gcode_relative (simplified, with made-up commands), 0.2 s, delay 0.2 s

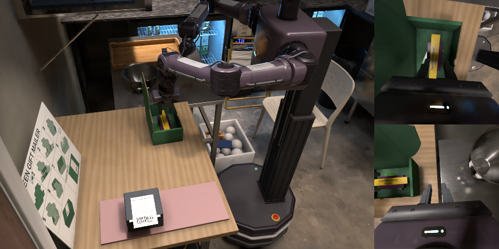R 518 -173 127, 51 6 -86, 12 -99 0, 24. L 533 17 102, 2 -21 -98, -99 -11 1, 36. Base. Camera 605 1100 955, -12 -75 -65, -99 13 3

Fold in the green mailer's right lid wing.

T1 G91 G1 X0.4 Y0.6 Z-0.1
T2 G91 G1 X0.4 Y0.5 Z-0.3
M100 (base) 0.2 0.2 0.0
